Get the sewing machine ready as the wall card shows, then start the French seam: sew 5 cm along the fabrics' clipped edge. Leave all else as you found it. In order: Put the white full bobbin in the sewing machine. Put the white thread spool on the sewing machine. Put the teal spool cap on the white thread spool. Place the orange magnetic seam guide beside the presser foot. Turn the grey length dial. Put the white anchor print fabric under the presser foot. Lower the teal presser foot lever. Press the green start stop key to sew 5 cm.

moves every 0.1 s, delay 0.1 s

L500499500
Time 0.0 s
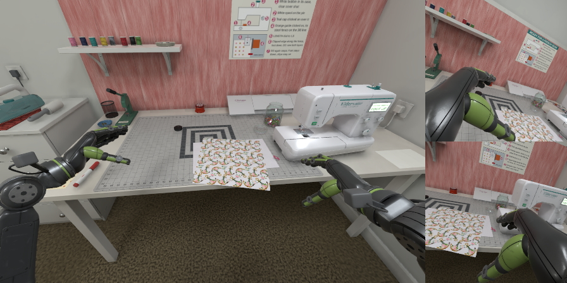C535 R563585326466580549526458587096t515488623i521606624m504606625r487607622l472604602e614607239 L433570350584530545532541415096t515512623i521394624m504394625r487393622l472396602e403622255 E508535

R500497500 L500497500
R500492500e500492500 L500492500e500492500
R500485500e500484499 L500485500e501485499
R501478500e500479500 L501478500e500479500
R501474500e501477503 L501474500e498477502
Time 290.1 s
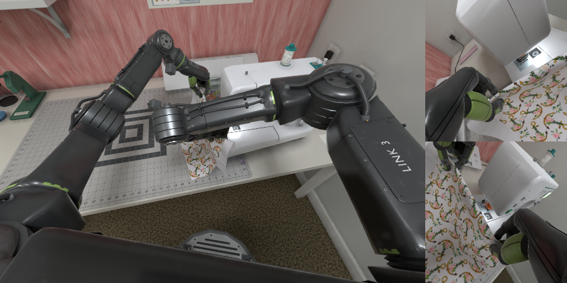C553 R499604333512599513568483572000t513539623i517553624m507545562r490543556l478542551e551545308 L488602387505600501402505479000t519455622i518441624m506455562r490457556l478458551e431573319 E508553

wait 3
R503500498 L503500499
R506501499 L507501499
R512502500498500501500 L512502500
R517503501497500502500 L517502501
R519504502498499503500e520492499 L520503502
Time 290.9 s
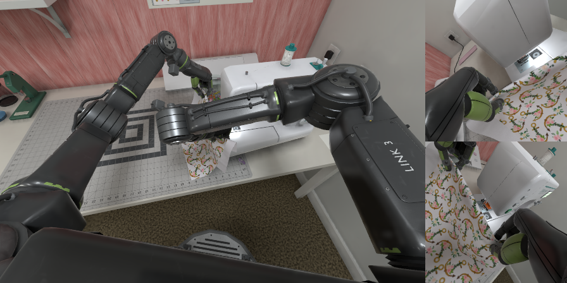C553 R502605333511599511568484572000t513539623i517553624m507545562r490543556l478542551e554545308 L490603388505600501402505479000t519455622i518441624m506455562r490457556l478458551e433573319 E508553

R519504502498499503500e519486498 L519504502
R515504501498500502500 L515505500
R510505500497500502500 L511506499
R505505499 L504506499
R500506499499500501500 L499506498
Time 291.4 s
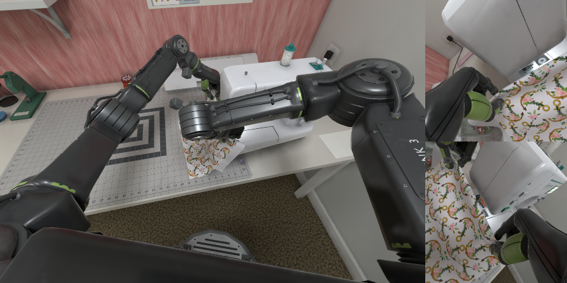C553 R510608334506600507568491573000t513539623i517553624m507545562r490543556l478542551e563543307 L499607389505600501402505479000t519455622i518441624m506455562r490457556l478458551e440573320 E508553

R496507498499500501500 L495507497
R493508497499500502500 L493507496
R492508497499500502500 L492508496
R493508497499500501500 L492508497
R493509497498500501500 L493508497
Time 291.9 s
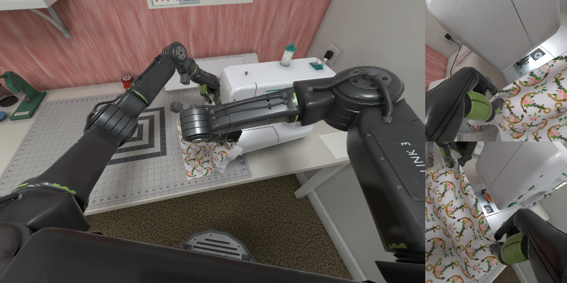C553 R507613333504600504568494573000t513539623i517553624m507545562r490543556l478542551e561546307 L496611388505600501402505479000t519455622i518441624m506455562r490457556l478458551e437576319 E508553

R493510497498500502500 L493509496
R493510497498500502500 L492510496
R494509497499500502500 L493509497
R495506498499499502500e498512500 L495507497
R497504498e501514499 L497503498
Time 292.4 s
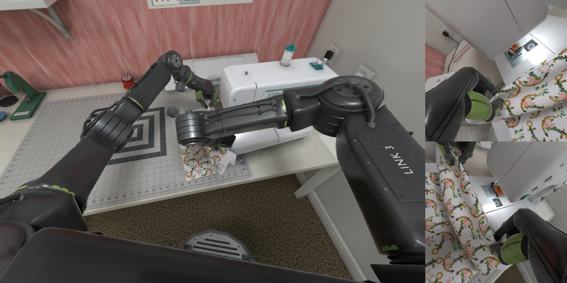C553 R503618332501600501569499573000t513539623i517553624m507545562r490543556l478542551e559550308 L492617387505600501402505479000t519455622i518441624m506455562r490457556l478458551e434580317 E508553

Re501509500 L499501498
R501500499
L500501498500500500500
hold
hold
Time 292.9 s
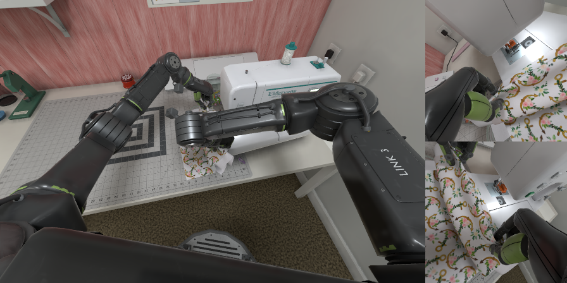C553 R502619332500600500568500573000t513539623i517553624m507545562r490543556l478542551e559553308 L491617386505600501402505479000t519455622i518441624m506455562r490457556l478458551e433580317 E508553

hold
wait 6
R502499499 L502499499
R505498500 L503499499
R508498501 L506499500e506494502
R511498501 L509499500
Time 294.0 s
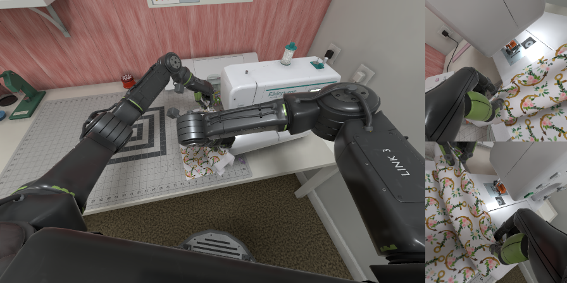C553 R503619332500600500568500573000t513539623i517553624m507545562r490543556l478542551e560553308 L492618387505600501402505479000t519455622i518441624m506455562r490457556l478458551e433580317 E508553

R513499501 L511499500
R514500501 L512500500
R516498502 L513498501
R516498502 L514499501
R517499502 L515500501
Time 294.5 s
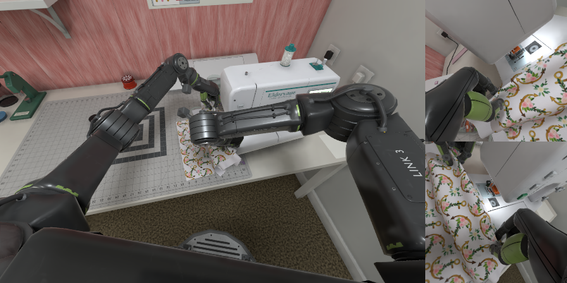C553 R510620334500600500568500573000t513539623i517553624m507545562r490543556l478542551e566553307 L498619388505600501402505479000t519455622i518441624m506455562r490457556l478458551e438579318 E508553

R516499502 L515499501
R514499501 L515498501
R513499501 L513499501
R512499501 L511500500
R510499501 L510499500
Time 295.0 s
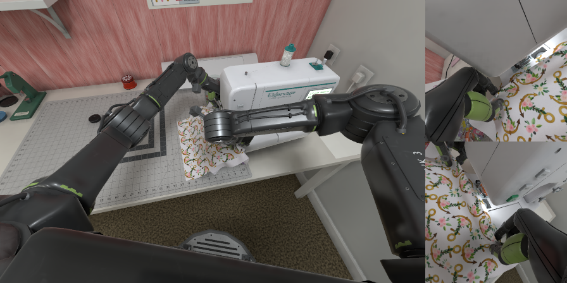C553 R518620335500600500568500573000t513539623i517553624m507545562r490543556l478542551e573553306 L505619389505600501402505479000t519455622i518441624m506455562r490457556l478458551e445577319 E508553

R507499500 L507498500
R504499500 L504498500
L502499499
hold
hold
hold
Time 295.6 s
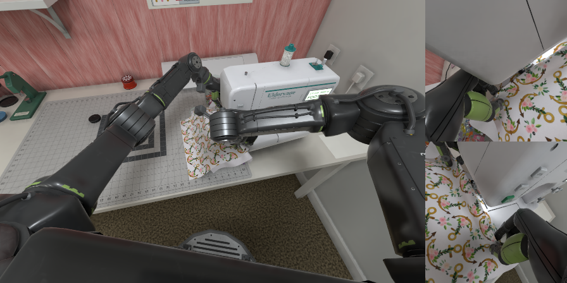C553 R521620336500600500568500573000t513539623i517553624m507545562r490543556l478542551e576552305 L508619389505600501402505479000t519455622i518441624m506455562r490457556l478458551e449576320 E508553

R500497499
R501495499t504514494i502488494m500500502r500499501l500499501
Rt503495500i500507500m500499504r500498505l500499503
R500498499t502479501i499520501m500497508r500499506l501497506
Rt502475501i499524501m499499506r500499505l501499505
Rt500480501
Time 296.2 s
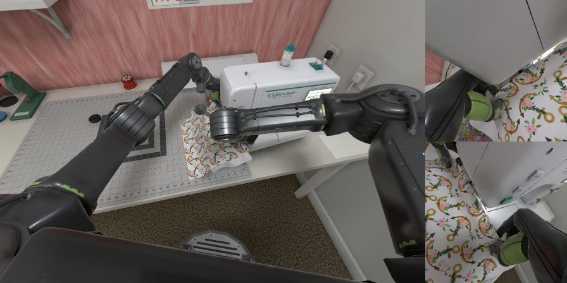C553 R521619336500600500568500573002t515535623i516559624m507544567r490542560l478540554e577552305 L508619389505600501402505479000t519455622i518441624m506455562r490457556l478458551e449576320 E508553

Rt500492500i499508500m499501505r500500502l500500502
Rr500500502l500500502
hold
Rr500500502l500500502
Rr500499501
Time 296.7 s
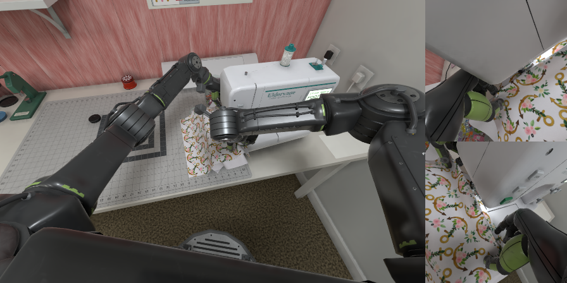C553 R521619336500600500568500573030t515516624i515578625m506544574r490541565l478539559e577552305 L508619389505600501402505479000t519455622i518441624m506455562r490457556l478458551e449576319 E508553

R500498499r500499501
R500495499r500499501
R500490498
R501485498
R501481498e502487499 Le502499500
R502476497e501481499
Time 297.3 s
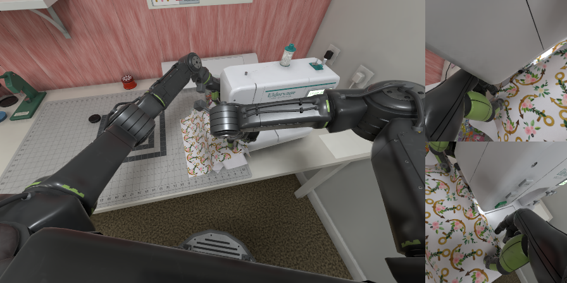C553 R521614335500600500568500573030t515516624i515578625m506544574r490540566l478539560e577550305 L508619389505600501402505479000t519455622i518441624m506455562r490457556l478458551e449576319 E508553

R505473495500500501500e506471496
R510474493503499504500e515475492
R515478493507499507500
R518486496510498510500
R519495498512498511500
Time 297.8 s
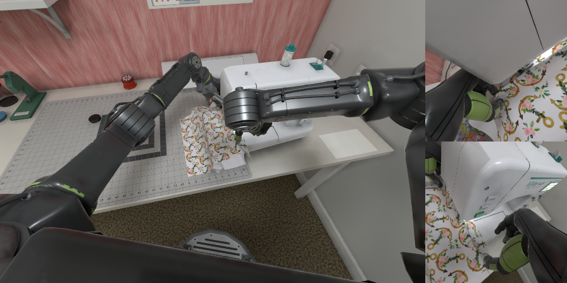C553 R526601334492599508567500574030t515516624i515578625m506544574r490540566l478539560e585539301 L508619389505600501402505479000t519455622i518441624m506455562r490457556l478458551e449576320 E508553

R518500499512497512500
R517502500512497513500
R517502501512497513500
R517503500512497512500
R517503500513498512500
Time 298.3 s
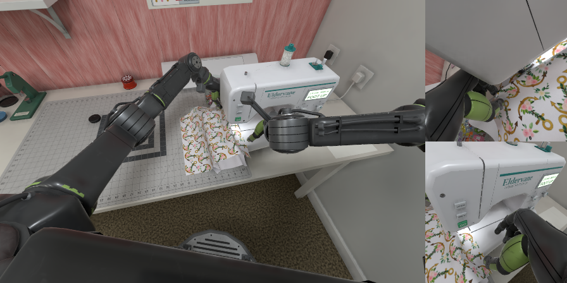C553 R534602335468590529563498577030t515516624i515578625m506544574r490540566l478539560e605544289 L508619389505600501402505479000t519455622i518441624m506455562r490457556l478458551e448576320 E508553

R516503501513498512500
R516503501512497512500
R516503501512497513500
R516503501513497513500
R516503501513498512500
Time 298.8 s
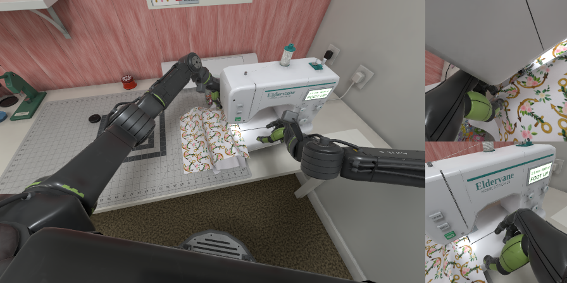C553 R543603337447571546561494579030t515516624i515578625m506544574r490540566l478539560e621555271 L508619389505600501402505479000t519455622i518441624m506455562r490457556l478458551e448576320 E508553

R516503501513498512500
R515503501513497513500
R515504502513497513500e508519469
R514504502512497512500e505521472
R510502501509498509500e501524476
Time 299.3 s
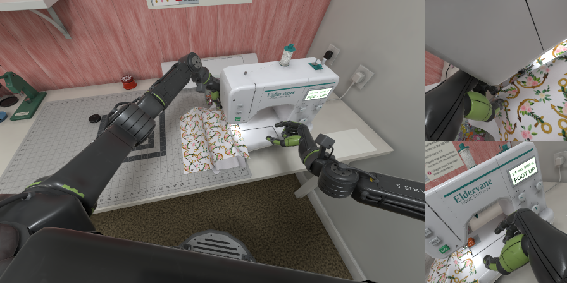C553 R551605338430544557559489580030t515516624i515578625m506544574r490540566l478539560e628564252 L508619389505600501402505479000t519455622i518441624m506455562r490457556l478458551e448576320 E508553

R507501500507499506500e498529476
R504501500506498505500e495531477
R505501500506498506500e491534476
R505500501506499506500e487539473
R508501501507499506500e480545470
